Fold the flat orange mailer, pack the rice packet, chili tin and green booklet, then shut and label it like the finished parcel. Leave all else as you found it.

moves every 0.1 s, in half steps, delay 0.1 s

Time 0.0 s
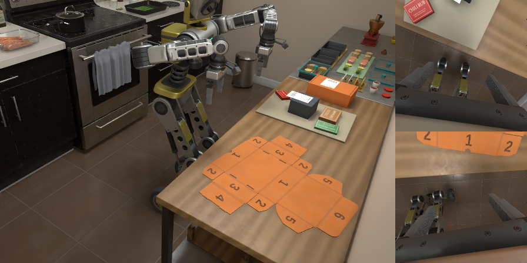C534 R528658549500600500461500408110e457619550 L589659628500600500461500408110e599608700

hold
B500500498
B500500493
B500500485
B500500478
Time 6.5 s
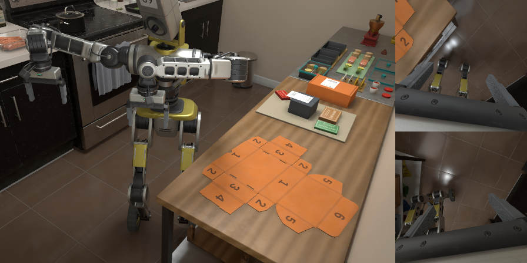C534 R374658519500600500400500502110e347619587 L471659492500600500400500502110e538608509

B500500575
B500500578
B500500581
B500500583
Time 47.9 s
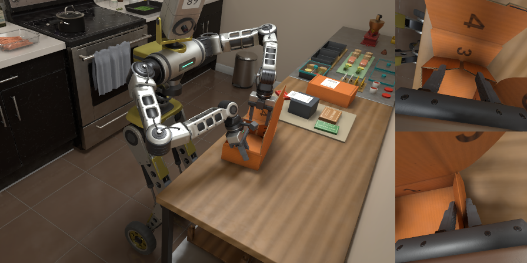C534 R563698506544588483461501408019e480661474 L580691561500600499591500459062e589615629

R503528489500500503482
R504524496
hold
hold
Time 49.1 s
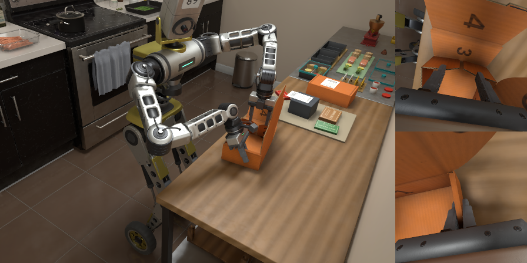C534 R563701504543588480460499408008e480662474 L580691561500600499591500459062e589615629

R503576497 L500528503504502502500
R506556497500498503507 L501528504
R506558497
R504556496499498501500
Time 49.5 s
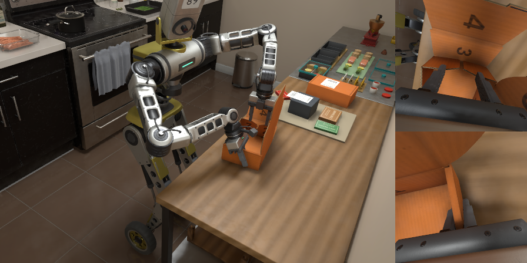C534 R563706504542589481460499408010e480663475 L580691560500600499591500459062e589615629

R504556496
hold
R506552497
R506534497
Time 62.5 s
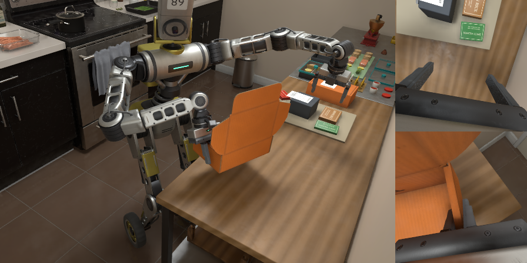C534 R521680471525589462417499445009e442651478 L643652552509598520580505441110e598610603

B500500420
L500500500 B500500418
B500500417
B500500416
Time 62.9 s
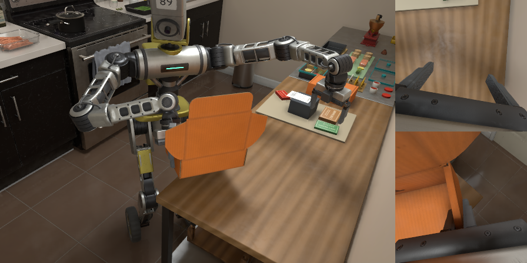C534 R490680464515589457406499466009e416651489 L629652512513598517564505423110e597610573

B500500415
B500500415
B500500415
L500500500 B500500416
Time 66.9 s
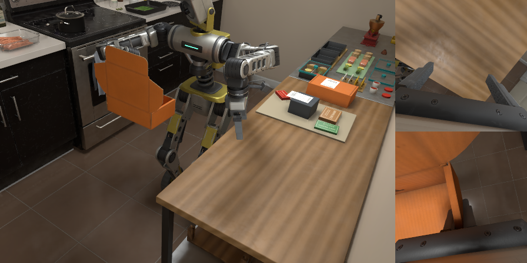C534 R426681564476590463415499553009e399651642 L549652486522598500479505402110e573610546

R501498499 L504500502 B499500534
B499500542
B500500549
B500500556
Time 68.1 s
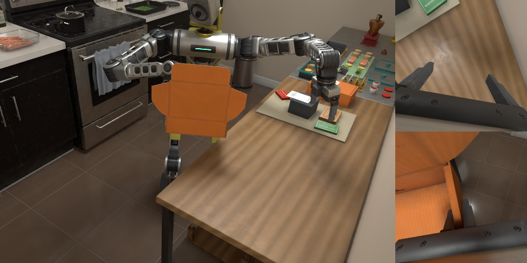C534 R486680530499589455400499501009e421651585 L633652527518598511533505406110e620610589

B500500583
B500500582
B500500580
B500500577
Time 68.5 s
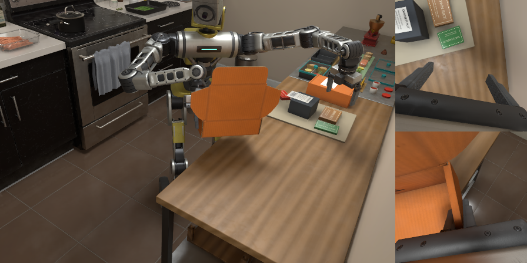C534 R518680526510589457403499476009e441651563 L661652559515598516555505417110e633610616

B500500573
B500500568
B500500563
B500500558
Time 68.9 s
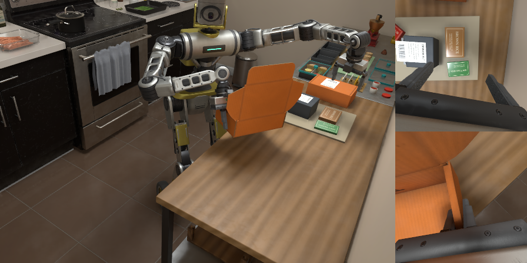C534 R543680528518589459409499458009e463651549 L677652589512598518570505429110e639610643

B500500551
L499500499 B500500544
B500500537
R497500500 B500500529
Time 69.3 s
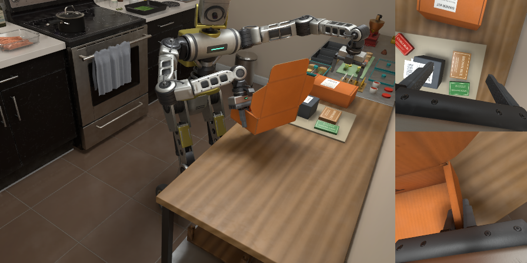C534 R564680535525589463418499443009e481651542 L685652617509598520581505442110e640610662

B500500520
L499498499 B500500512
R499500499 L499498496
R499500499500502500500
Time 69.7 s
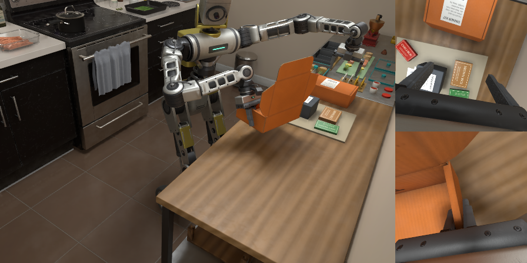C534 R570680537527589464421499439009e488651539 L687652626507598520584505446110e639610670

hold
hold
R500540500 L496516493497500500500
R500582500 L494532484494500503500
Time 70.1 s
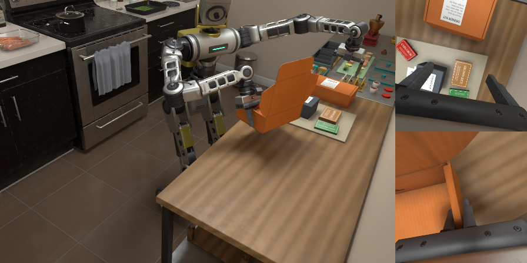C534 R570681537527589464421499439009e488651539 L687652625508598520584505446110e639610670

R499600499 L494538481493500504500
R500592500 L494538481493500504500
R501572501 L492536483494500503500
R501550501499500499521 L494538481493500501500
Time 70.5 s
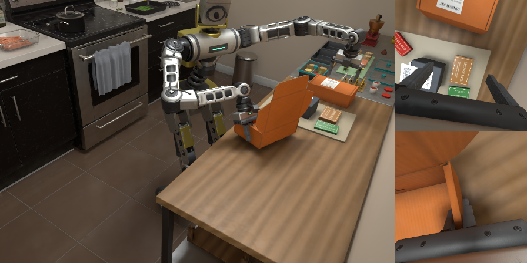C534 R570701537526589464420499439009e486659541 L686660621505599515584504446110e640613670

R500524500 L494538481491500502500
R500508500500500500500 L494538484493500504500
L494536481494500503500
R499498501500500500508 L494536481494500503500
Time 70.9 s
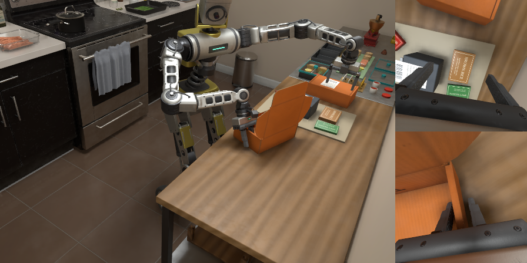C534 R570706537527589463420499440030e485662542 L684668617503599510584503446110e641616671

R496460504 L494536481491500502500
R491420508500500497508 L494538481491500502500
R482400510502500496500 L492536483491500502500
R471408510507498499509e482466489 L492536483494500503500
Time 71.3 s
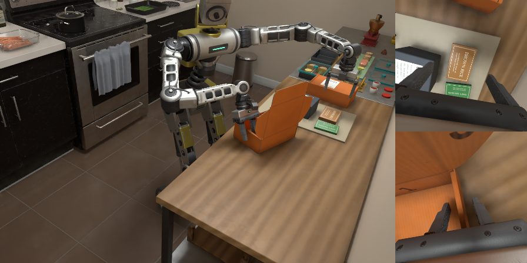C534 R569697538527589464420500440046e485658541 L683675614502600505584501446110e642620671

R453420496513494494500e452476495 L492536483494500503500
R437434478516492488505e412476498 L494534481494500503500
R425446468516492488500e399472504 L495520488496500501500
R421454466512492489500e400476514 L499506496
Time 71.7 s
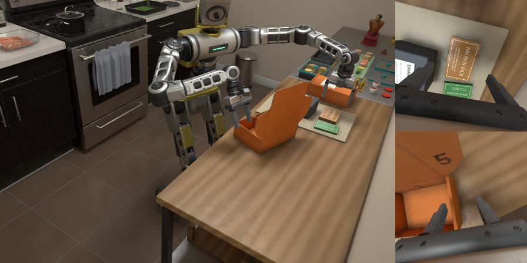C534 R558678536534590474423511437060e474652539 L682683610500600501584500446110e642623670

R415464466506496495500
R410474462
R407478459
R413480463
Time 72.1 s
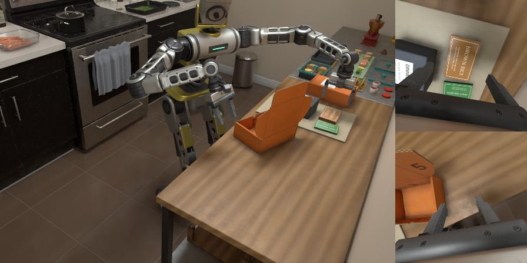C534 R539671528538590478426516435060e453647543 L682684609500600500584500446110e642623670

R447488477
R482496492
hold
hold
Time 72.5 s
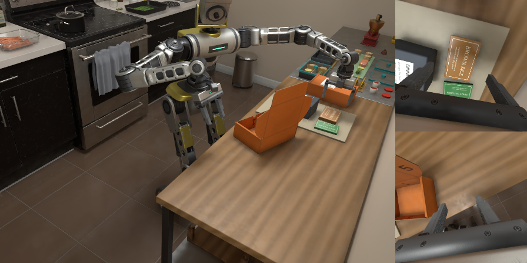C534 R530669524538590478425516435060e442643548 L682684609500600500584500446110e642623670

hold
hold
L500536500500500500492
L500570497
L500586497
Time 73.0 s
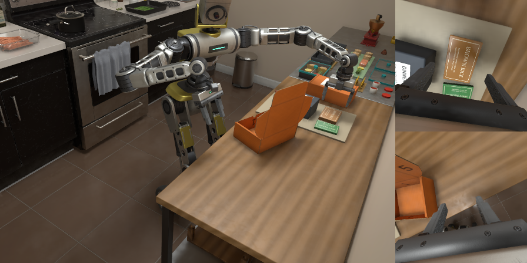C534 R530669524538590478425516435060e442643548 L681689609500600500584500446102e642625670

L500580497
L500564500
L500544500500500500480
L500522500
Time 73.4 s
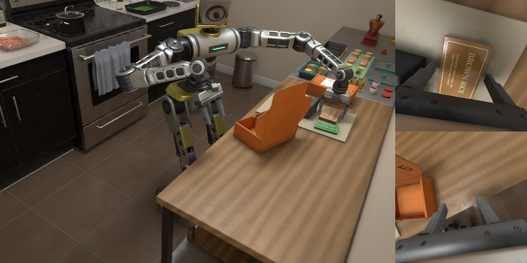C534 R530669524538590478425516435060e442643548 L682704609500600500584500446087e643632668

hold
L500512500
L500510500500500500496
hold
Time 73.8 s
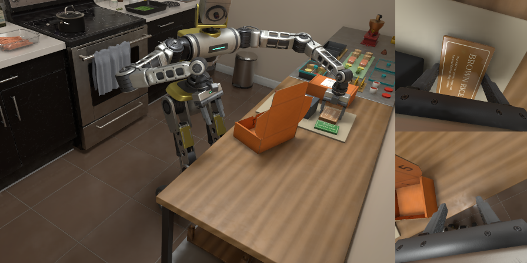C534 R530669524538590478425516435060e442643548 L682705609500600500584500446084e643633667

hold
L509460492
L518412487e493462490
L512380487e492446491
L492384491
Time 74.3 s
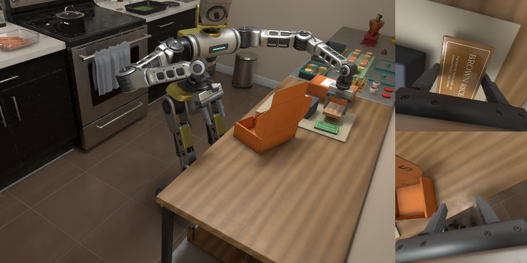C534 R530669524538590478425516435060e442643548 L684693607500600500584500446084e642629666

L454418488
L415458480500504500500
L392488476500518500500
L387500473500534500500
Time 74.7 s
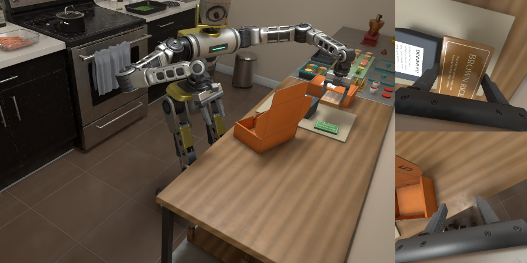C534 R530669524538590478425516435060e442643548 L671679604501600500582499443084e642621669

L387506473501556501500
L385506471500574503500e496490490
L384508472500582503500
L384508472500584500500
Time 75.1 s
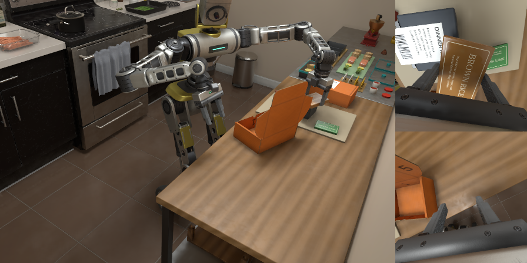C534 R530669524538590478425516435060e442643548 L650680598500600500556500417084e641619670

L385508471500584500500
L389506466500582500500
L397506450501582501500
L404508435501582501500e472498415
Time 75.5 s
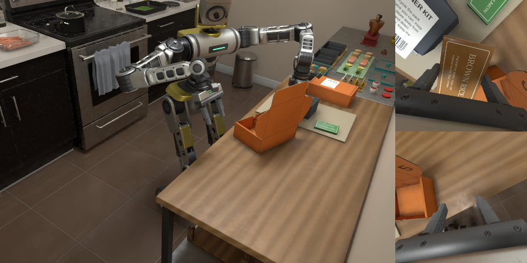C534 R530669524538590478425516435060e442643548 L626681592501600500497500400084e640618662

L414508424499582501500e464500409
L420506416499580501500e457506410
L421508415500572500500e447514405
L425508419500558500500e442512415
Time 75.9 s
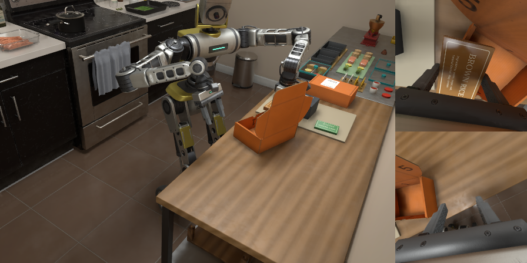C534 R530669524538590478425516435060e442643548 L604683574500600500435500424084e632619643

L455504449499534501500
L485500484
L501498499
hold
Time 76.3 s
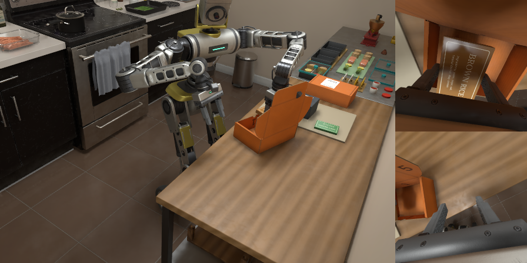C534 R530669524538590478425516435060e442643548 L596684565499600500420500440084e624620631

hold
hold
hold
L506534495
L511570488
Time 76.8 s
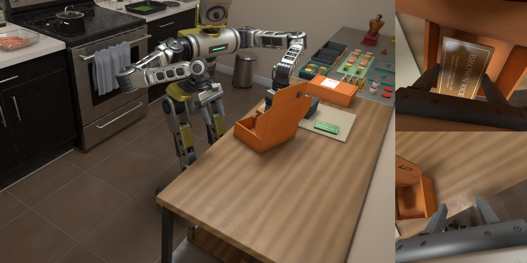C534 R530669524538590478425516435060e442643548 L596684565499600500420499440084e624620631

L508588491
L503584497499500499500
L499566501
L500548500500500500510
